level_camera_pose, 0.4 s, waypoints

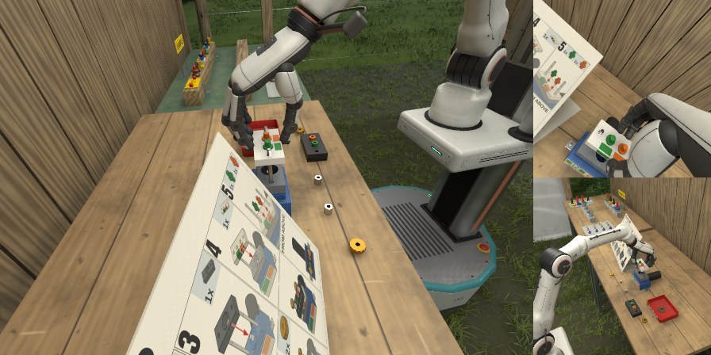R -16 273 465, 1 100 0, -99 1 -12, 51, tips 22 29 176, 30 102 178, 6 101 178, -18 99 173, -39 98 155. Camera 439, -3 63 78, 100 6 0
R496568366501600500401501488051t500500500i500500500m500500500r500500500l500500500

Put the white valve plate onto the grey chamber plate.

R496569367501600500401501488036t500516497i500491498m501495499r500497499
